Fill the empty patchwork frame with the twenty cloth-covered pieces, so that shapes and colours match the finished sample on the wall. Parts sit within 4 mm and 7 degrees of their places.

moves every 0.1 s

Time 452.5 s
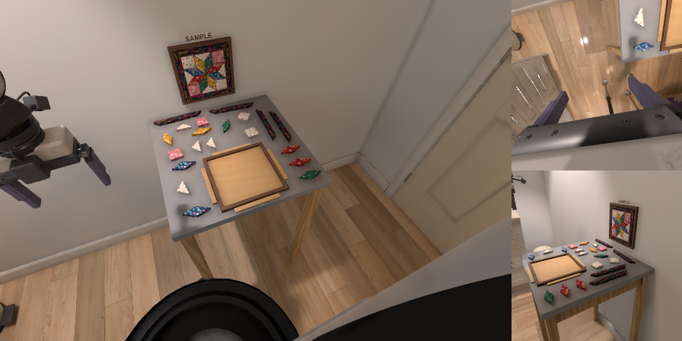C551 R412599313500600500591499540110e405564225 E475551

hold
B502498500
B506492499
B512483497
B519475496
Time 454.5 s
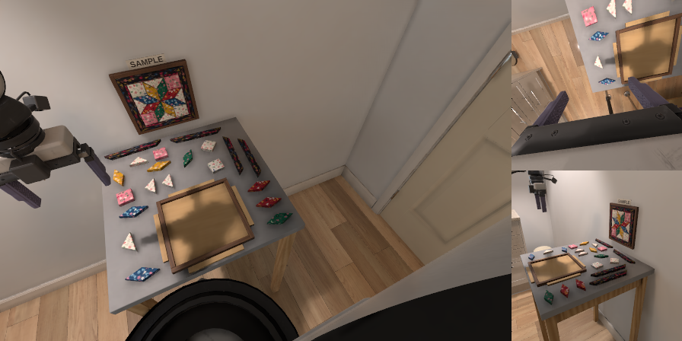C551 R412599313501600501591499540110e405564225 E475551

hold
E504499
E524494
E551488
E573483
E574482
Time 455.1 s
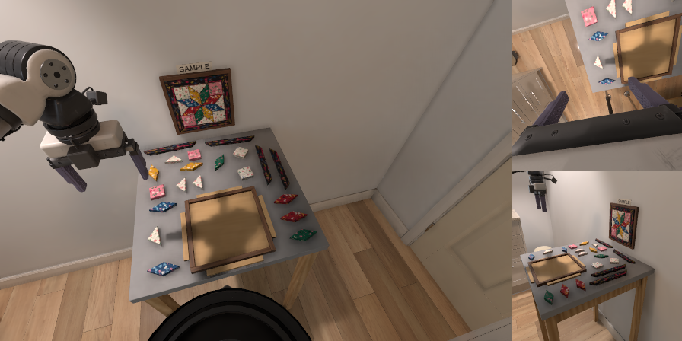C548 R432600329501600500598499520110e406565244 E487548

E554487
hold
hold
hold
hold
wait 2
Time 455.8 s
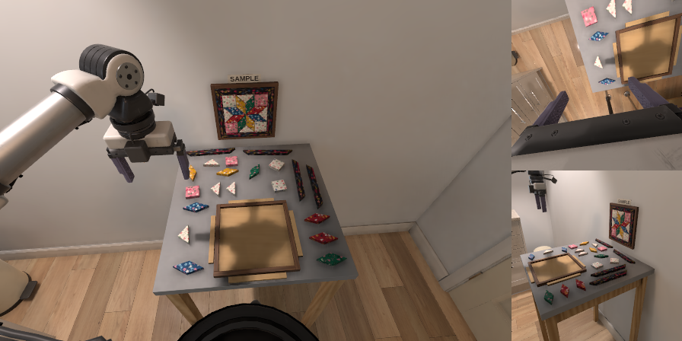C546 R447601337501600500600499506110e410566257 E496546

R514508507500500500460e504488508
R530516514500500500460e506485518
R543523520500501500460e508492532
R549527524
R552528526
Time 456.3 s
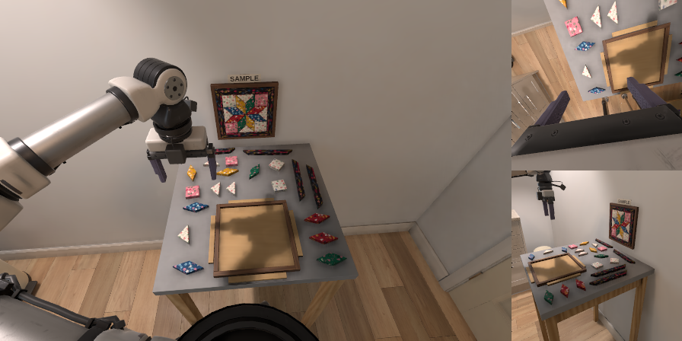C546 R464610345500600500600500505099e413562270 E496546

R553528525501501500460
R553528525501501500460
R553528526501501500463
R553528526
R553529526
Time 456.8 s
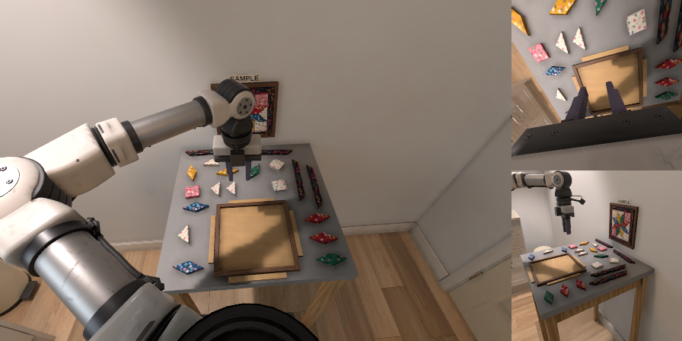C546 R493626358500600500600500504033e425566297 E496546

R553528526501501499500
R553528526
R553528526
R553528526
R553528526501501500500
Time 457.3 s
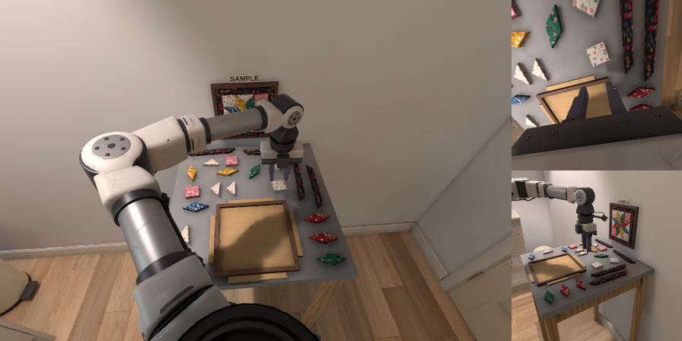C546 R521641371500600500600500503033e446574319 E496546

R550527525
R540521519
R526514513
R512507507501500499500
R503502503
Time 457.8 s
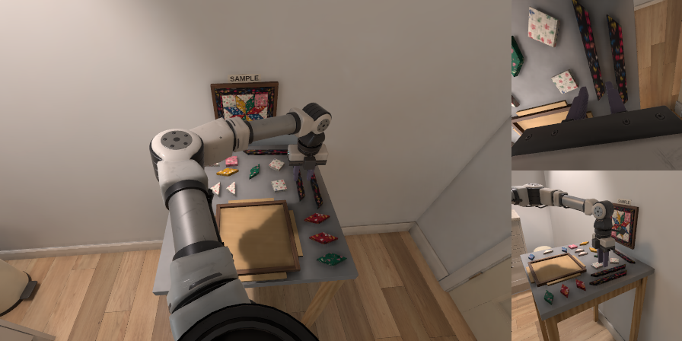C546 R540651379500600501600500502033e464580329 E496546

hold
hold
hold
R500515513500501500500
R501529523500502499500
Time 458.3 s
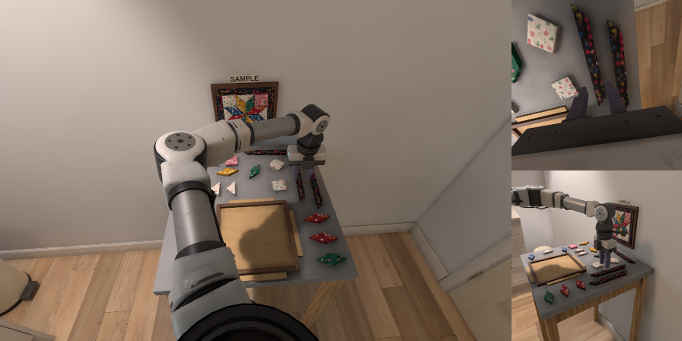C546 R540655383500600501600500501033e465582330 E496546

R501526518
R500513506
R500505500
R500504500
hold
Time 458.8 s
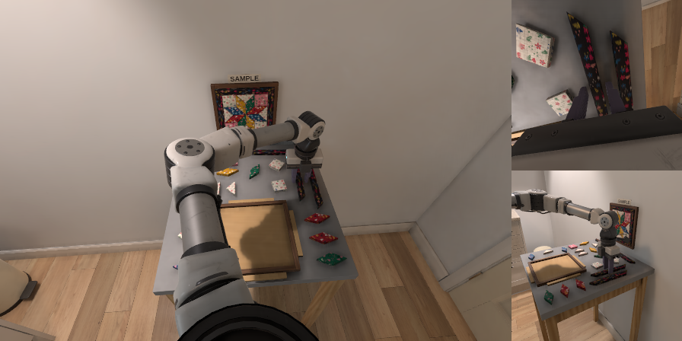C546 R540661386501600501600499500033e468586331 E496546

hold
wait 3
R500500500500500500483
hold
hold
hold
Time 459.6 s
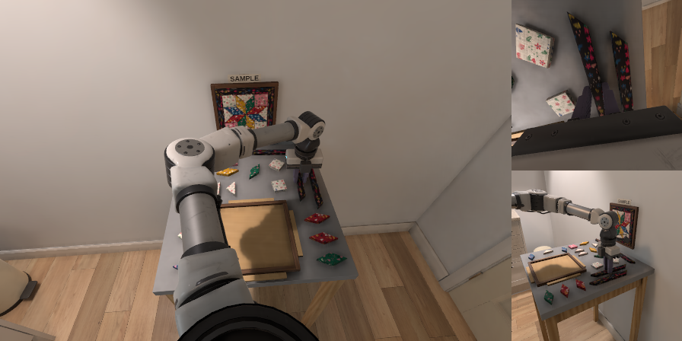C546 R540661386501600501600499500020e468586331 E496546

hold
hold
R500494500500500500494
R499483499
R492477493
R482480482
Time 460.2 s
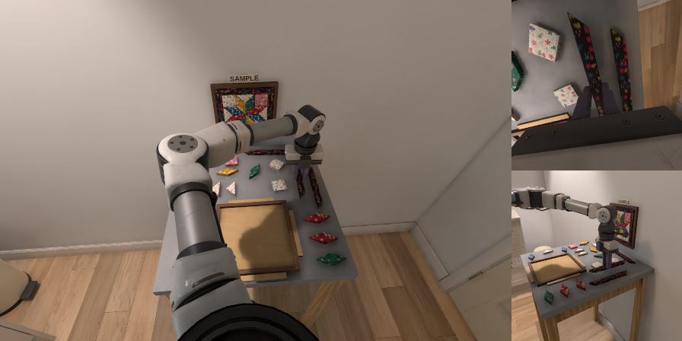C546 R537654384501600501600499500020e465583330 E496546

R470488472500499500500
R460495463
R455500458499499500500
R454501457499498500500
R454501456e453498461
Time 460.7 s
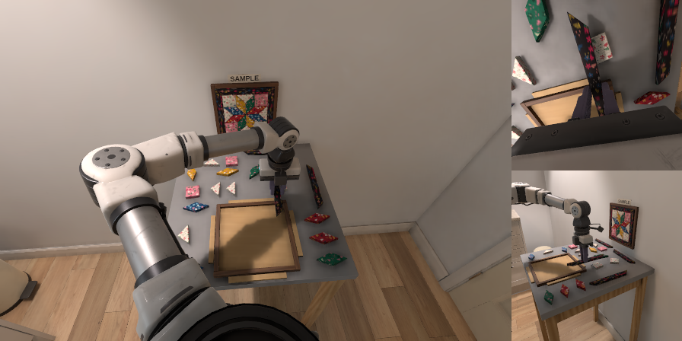C546 R515652364501600502600498503020e441579316 E496546

R454501456499499501500e456499458
R454500457499499500500e458496453
R454501457499499500500e461494449
R454501457499498500500e465494446
R454502456e469495442
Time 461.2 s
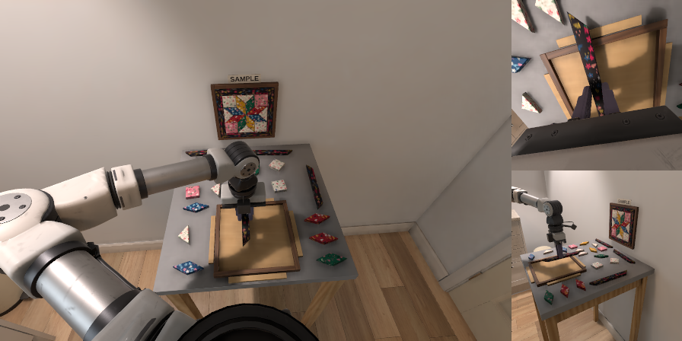C546 R490653342501600502600499505020e419577290 E496546

R459504461
R468507468499499500500
R478507479
R488505490
R496503497
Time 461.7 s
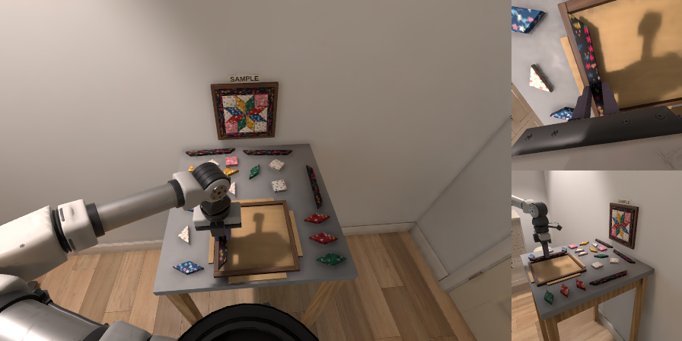C546 R477655330501600501600499506020e411576270 E496546

hold
hold
R500500500
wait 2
R500501500
R500503501501500500500
R500505502
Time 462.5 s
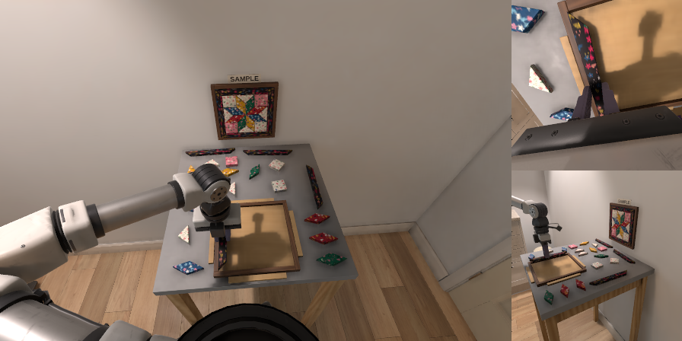C546 R477656330501600502600499506020e411576270 E496546

R501506501
R500506500
R500505500
R499505500
R499506500
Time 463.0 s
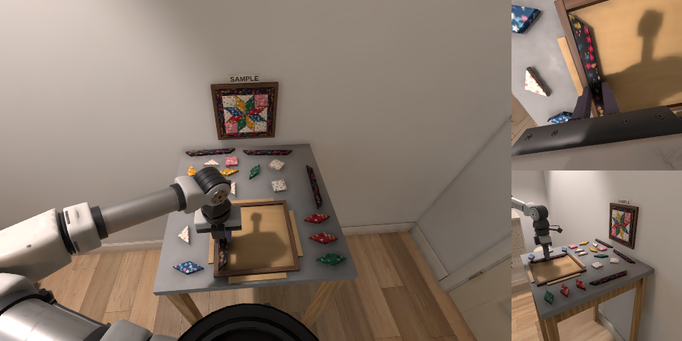C546 R477659330501600501600499506020e411578270 E496546

R498505499
R500500500
hold
hold
R500500499
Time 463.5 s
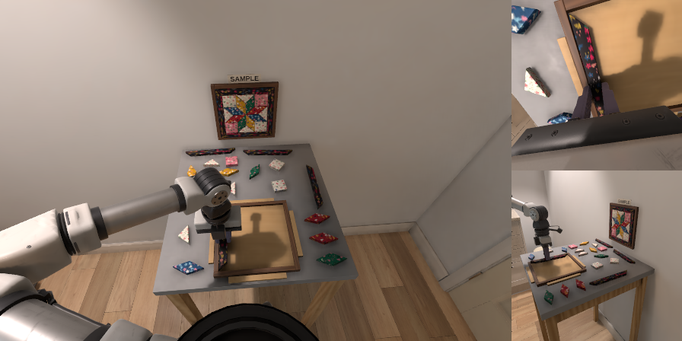C546 R477659330501600502600499506020e411578270 E496546

hold
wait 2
R500503499500500499500
R501504499
hold
hold
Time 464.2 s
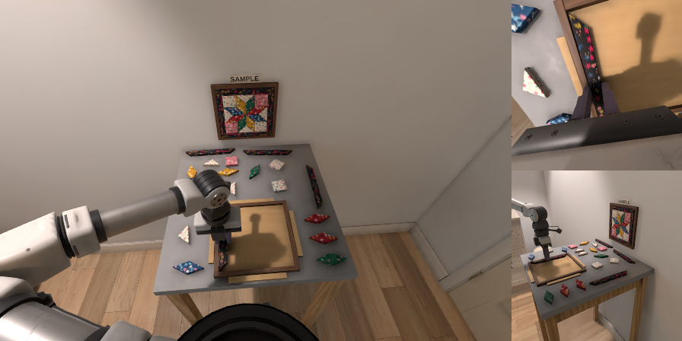C546 R477660330502600503600498506020e411578269 E496546

R500500500500500500500
hold
hold
hold
R500500500500500500537
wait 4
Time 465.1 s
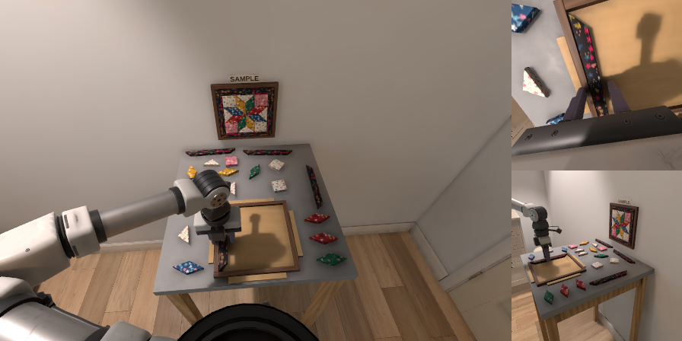C546 R477660330502600503600498506047e411578269 E496546

hold
R500499500
R501493501499500500500
R503488504
R509489515499496500500
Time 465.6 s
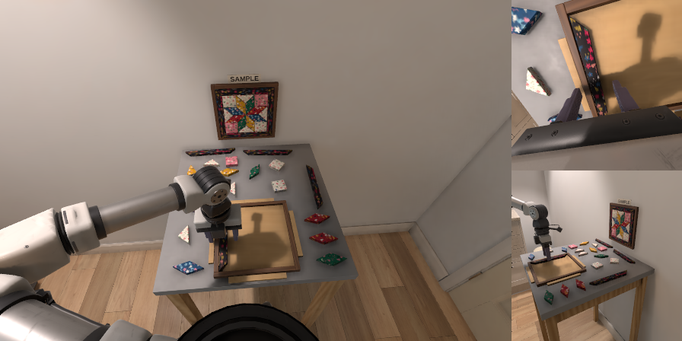C546 R478657331502600502600498506057e411577270 E496546

R515494528499491500500
R522497541500486500500
R526499549500484500500
R528500551500484500500
R528500552500484500500
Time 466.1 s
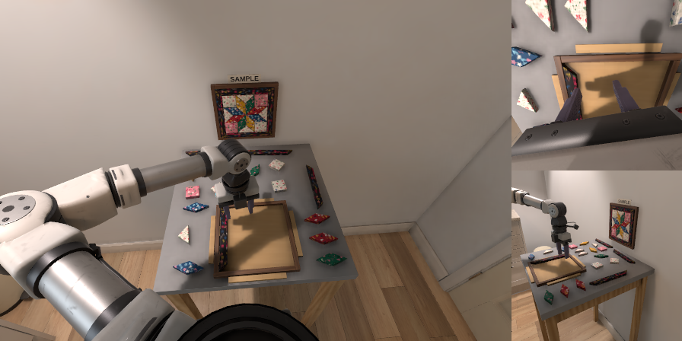C546 R490655352501600501595498530057e421579293 E496546

R528499552501483500500
R528499552501483500500
R528500552501483500500
R528500553501484500500
R527500553501484500500
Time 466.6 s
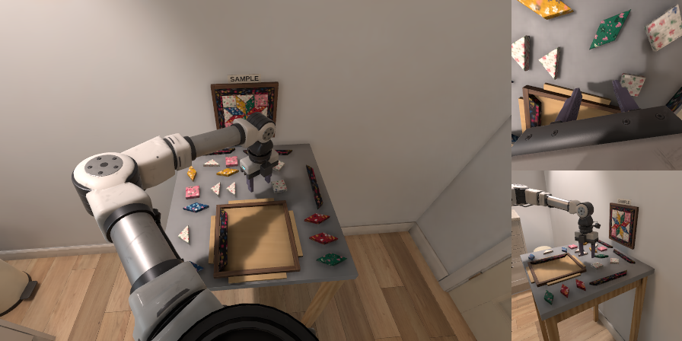C546 R506655379501600501582499558057e441581316 E496546

R527500552500483500500
R528501552500483500500
R527503549501484500500
R520505538502488500500
R512505525502493500500
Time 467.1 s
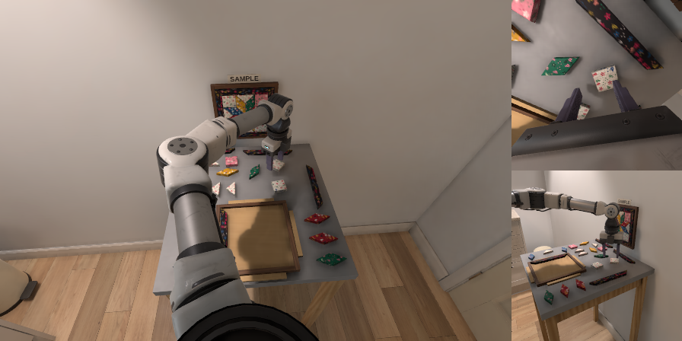C546 R520657404500600500562499578057e467585330 E496546

R505503513501496500500
hold
hold
hold
hold
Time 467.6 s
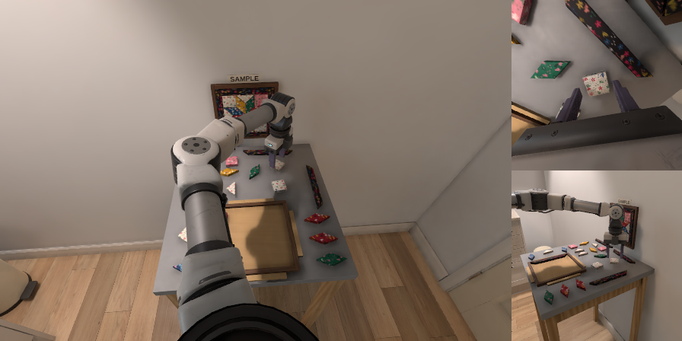C546 R521657407500600501559499581057e471586332 E496546

R500507501500499500500
R500513501500497500500
R501512500
R500507500
hold
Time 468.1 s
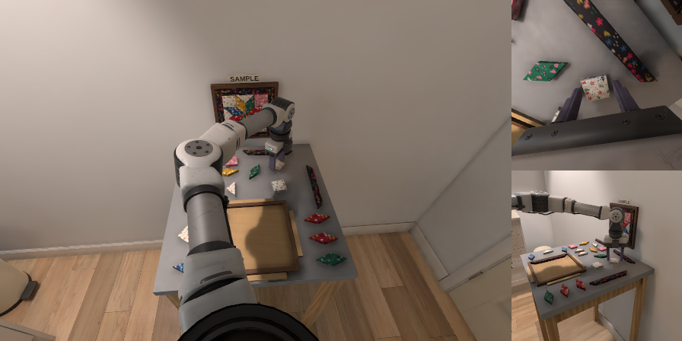C546 R521662408500600501557499582057e472588332 E496546

R500501500
hold
hold
R500500500500500500483
hold
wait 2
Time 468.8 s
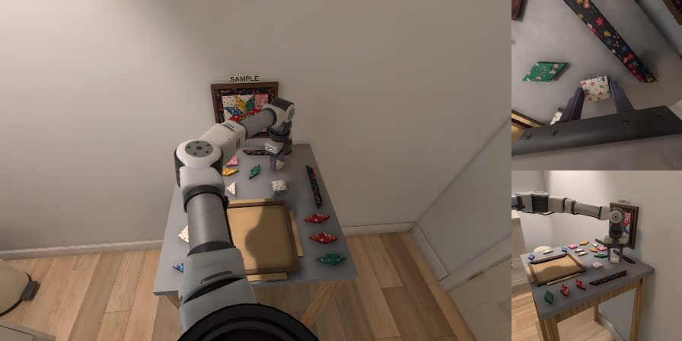C546 R521662408500600501557499582045e472588332 E496546

hold
hold
R500494499
R499482499
R495476491500497501500
R487479478500493501500
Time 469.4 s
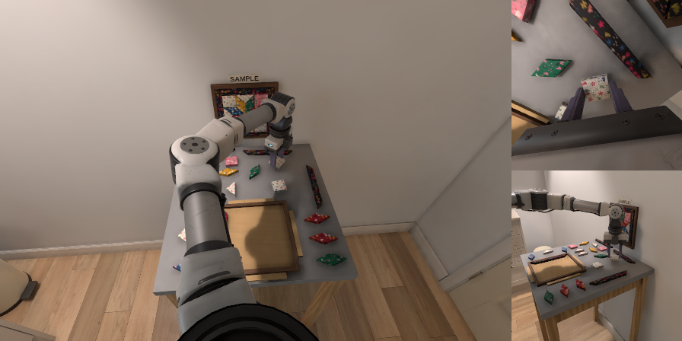C546 R520656406500600501556499583044e469585331 E496546

R478487465500489500500e456492482
R472494455500486499500
R469500449499483499500
R467501446499483500500
R467501446499483500500
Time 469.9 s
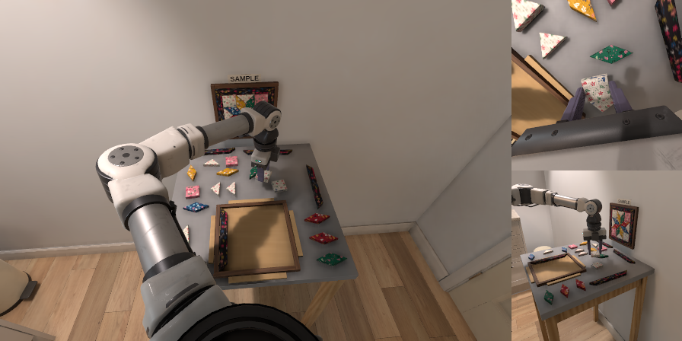C546 R506652383500600502532498595044e443580317 E496546

R468501446499483500500
R468501446498482500500
R468502446499483500500
R471504452499485500500
R476507461499487500500
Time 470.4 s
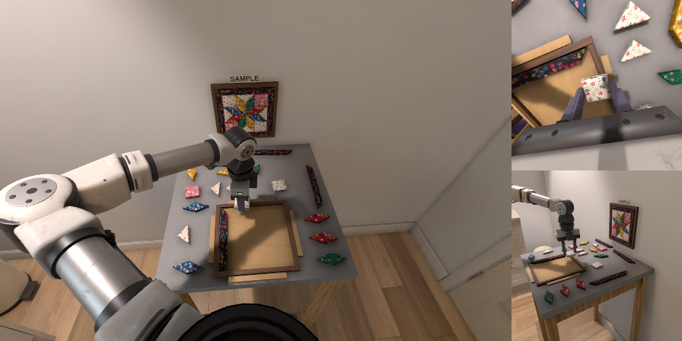C546 R489653356499600502503498600044e422577295 E496546

R484508474499491500500
R492506487
R498504496
R500502499500499500500
hold
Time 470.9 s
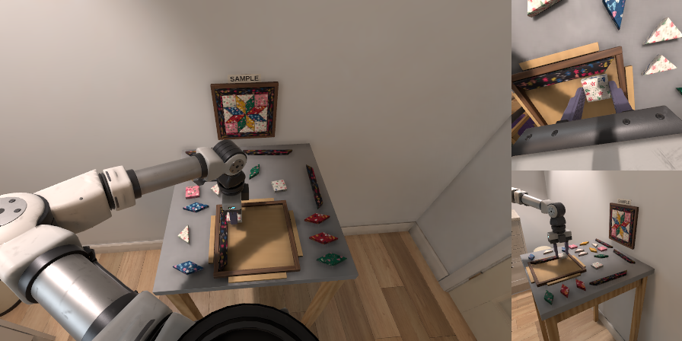C546 R484656348499600501494499600044e418577289 E496546

hold
hold
hold
R500501500499500499500
R501502501
R501503501
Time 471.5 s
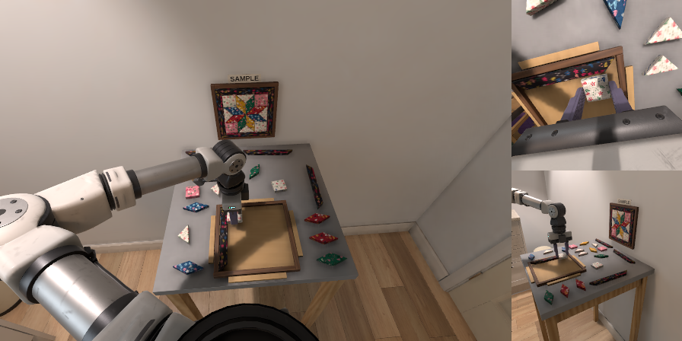C546 R485656349500600500494500600044e418578289 E496546

R501505501
R500506500
R500506500
R499505500
R499505500
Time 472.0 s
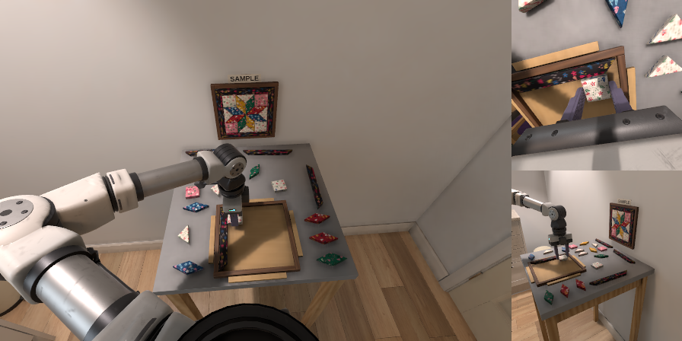C546 R485659349500600500494500600044e419579289 E496546

hold
hold
hold
R500501500500500500536
hold
R500500500
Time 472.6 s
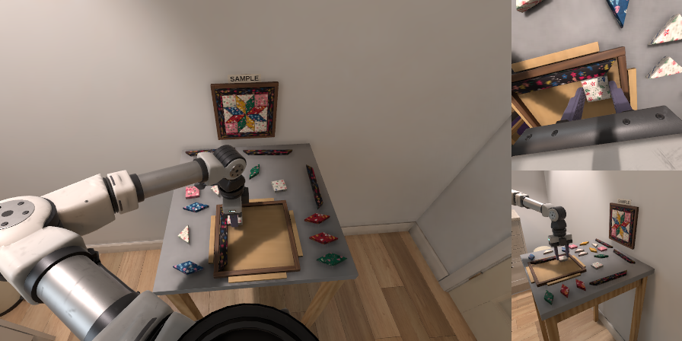C546 R484660349500600500494500600048e419580289 E496546

hold
hold
hold
hold
hold
R500496500
